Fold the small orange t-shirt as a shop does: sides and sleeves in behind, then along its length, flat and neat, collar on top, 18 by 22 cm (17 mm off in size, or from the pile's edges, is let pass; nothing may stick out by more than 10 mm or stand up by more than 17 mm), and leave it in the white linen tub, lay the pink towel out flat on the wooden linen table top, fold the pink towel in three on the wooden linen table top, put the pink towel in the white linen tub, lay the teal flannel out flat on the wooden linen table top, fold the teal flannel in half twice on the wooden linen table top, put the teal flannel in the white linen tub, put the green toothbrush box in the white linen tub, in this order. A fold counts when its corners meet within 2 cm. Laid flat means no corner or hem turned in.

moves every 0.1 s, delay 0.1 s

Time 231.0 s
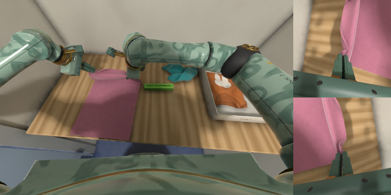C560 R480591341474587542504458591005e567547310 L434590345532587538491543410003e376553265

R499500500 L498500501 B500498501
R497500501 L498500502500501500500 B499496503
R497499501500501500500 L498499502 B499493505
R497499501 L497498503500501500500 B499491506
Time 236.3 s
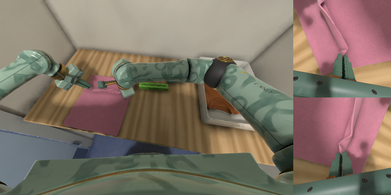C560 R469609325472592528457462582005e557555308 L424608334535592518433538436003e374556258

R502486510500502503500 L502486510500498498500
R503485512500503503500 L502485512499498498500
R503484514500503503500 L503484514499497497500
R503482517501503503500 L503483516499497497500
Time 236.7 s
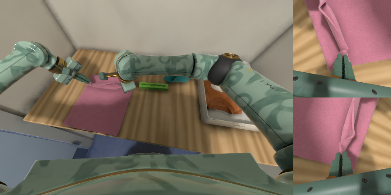C560 R470603330469591529461460583005e559553308 L425602339538591518437540434003e375556261

R503482518501503504500 L503482518499496496500
R504482520500504504500 L504483520499496496500
R505484521 L504484521
R505485522 L504485521
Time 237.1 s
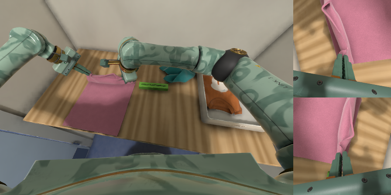C560 R472596339466589531468458585005e562549309 L426595347542589518442542430003e378555268

R505487521501500501500 L504486521
R504488520 L504488520
R504489518 L504490519
R503491516 L504491517
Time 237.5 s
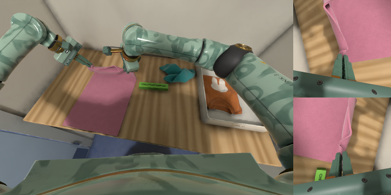C560 R473591348466589531468458585005e562546310 L428590356543589518442542430003e384553276

R503493514 L503493514
R503494512 L503494512
R503495511 L503495511
R502496508 L502497509
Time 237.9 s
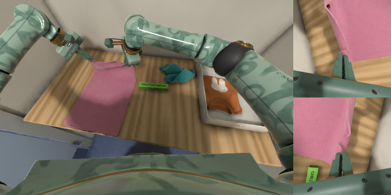C560 R475588354466588531468457585005e561545310 L429587362542589518442542430003e388552282

R501500502 L500500502
R499503495 L499503495
R498506490 L498505490
R498508487 L497507487
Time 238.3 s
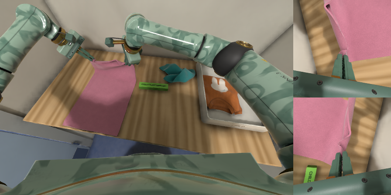C560 R474588354466588532468457585005e561545310 L429588362542589519442542430003e390552283

R497510485 L497510484
R496511482 L497511482
R496511481 L496511481
R497511482 L496511481
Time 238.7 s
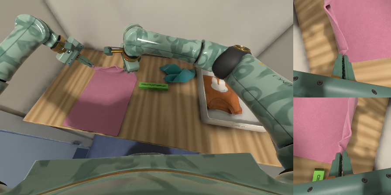C560 R473593348466588532468457585005e562547310 L428592356542589519442542430003e385554277

R497511484 L496510483
R497509486 L497509486
R497507488 L498507489
R498505491 L499505492
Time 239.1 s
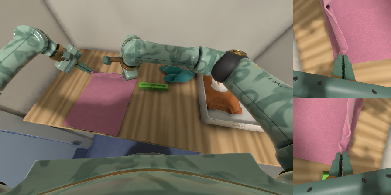C560 R472597341466588532468457585005e562550309 L426597349542589519442542430003e381556271

L499502495
R500500498
hold
hold
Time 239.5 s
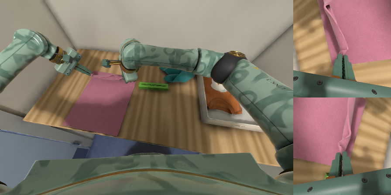C560 R471598339466588532468457585005e562551309 L426598347542589519442542430003e380556269

hold
hold
L501499500
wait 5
R500502497500500499500 L500501497
R500504495 L499503494501500501500
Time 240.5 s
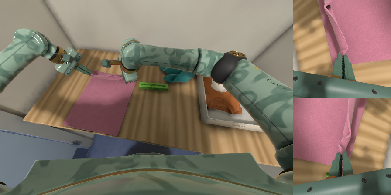C560 R471599339466588532468457585005e562551309 L426598347542589519442542430003e380556269

R499505492500499499500 L498505492501501501500
R499506491500498498500 L498507490500502502500
R498509489499498497500 L499509488500502502500
R498511487499498497500 L498510487501502502500
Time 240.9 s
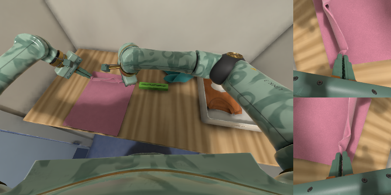C560 R471601336467589531465458584005e561552309 L425601344540590518440541431003e378557266

R498512486500498497500 L497511485501503503500
R497512485500497497500 L498512484501503503500
R497512485500497497500 L498512484500503503500
R498511486500497497500 L497511485500503503500
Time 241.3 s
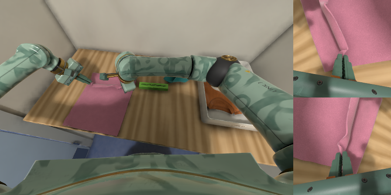C560 R470607330470591529460460583005e559554308 L424606338537591518436540434003e376557261

R499509488500498498500 L498509487
R499508490499498498500 L499507489501501502500
R499506492 L499505492501502502500
R499504494500499499500 L498505493
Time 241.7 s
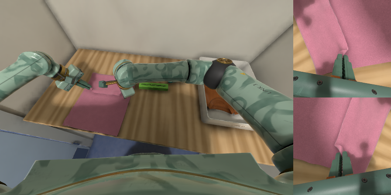C560 R469611325472592528457462582005e557556307 L424610333535592518433538436003e374557257

R499502496500499499500
hold
hold
hold
hold
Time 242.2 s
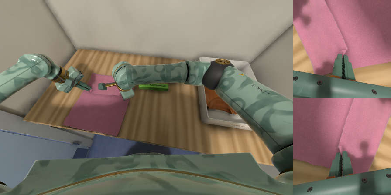C560 R469612324473592527456463581005e556556307 L423611331535592518432538437003e373557256

R500500496 L499500497
R500501493 L499501494
R499501491 L498501493
R499500491 L498500493
R499500492 L498500493
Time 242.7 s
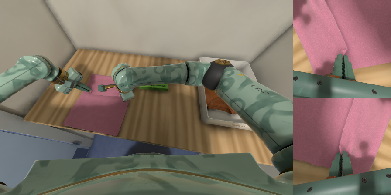C560 R469612322473592528456462581005e556557307 L423611330535592518432538437003e373556255

R499501492 L498500493
hold
R500500498 L500500498
hold
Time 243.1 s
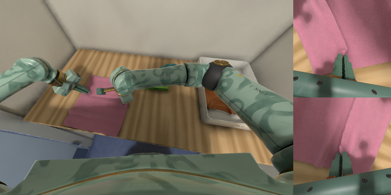C560 R468612319473592528456463581005e556557307 L422611327535592518432538437003e371555253

hold
R499497501497499498510 L502498501497501504511
R498496503493498496521 L504496503495502507523
R497495505491498495500 L505495505494503508500
R497495505491498495512 L505495504493503507512
